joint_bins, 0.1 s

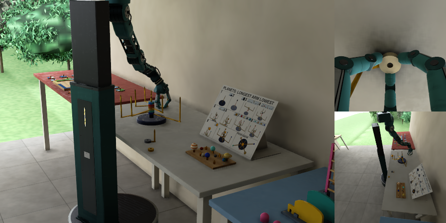R joints -21 32 36 -44 -64 -86, 535 97 17, 0 0 -100, -58 82 0, 28, tips 0 -23 151, 19 11 150, -19 11 150. Torso joints 772. Base. Camera -1501 -1704 769, 73 63 -28, 65 -76 0

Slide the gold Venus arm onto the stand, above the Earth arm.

128 123 147 132 118 117 23 128 128 128 127 127 127 129 127 127 128 128 128 128
